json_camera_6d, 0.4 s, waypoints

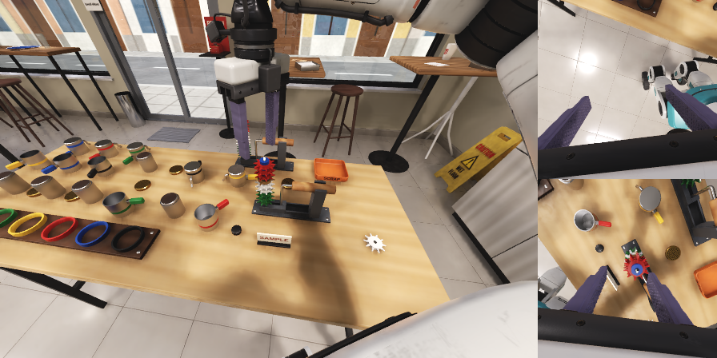R -24 -75 401, -1 74 67, 70 -48 53, 69. L -400 67 28, 0 74 68, 95 -22 24, 128. Base. Head -19 42. Camera 1309, 0 -74 -67
{"right": {"position": [-0.024, -0.075, 0.401], "rotation": [-0.714, -0.476, 0.514, 0.700, -0.477, 0.532], "gripper": 0.069}, "left": {"position": [-0.400, 0.067, 0.028], "rotation": [-0.323, -0.639, 0.698, 0.947, -0.218, 0.238], "gripper": 0.128}, "base": [0.000, 0.000, 0.000], "head": [-0.328, 0.740]}

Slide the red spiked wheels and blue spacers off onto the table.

{"right": {"position": [-0.011, -0.071, 0.424], "rotation": [-0.714, -0.472, 0.518, 0.700, -0.482, 0.526], "gripper": 0.069}, "left": {"position": [-0.400, 0.067, 0.028], "rotation": [-0.323, -0.639, 0.698, 0.947, -0.218, 0.238], "gripper": 0.128}, "base": [0.000, 0.000, 0.000], "head": [-0.327, 0.740]}
